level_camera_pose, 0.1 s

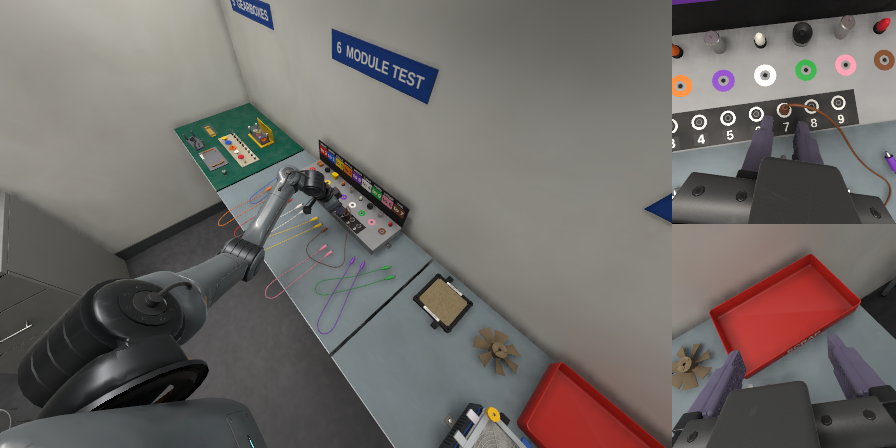R 501 573 -217, 72 67 20, 27 0 -96, 94. L 17 703 576, 44 87 22, 37 5 -93, 25. Base. Head 50 55. Camera 799, 0 82 58, 100 0 0
R625643196572567520527500404094 L504676394544587522537505407025 B500500500 E500500

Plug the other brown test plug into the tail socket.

R625643195 L500671391546585527517521404025
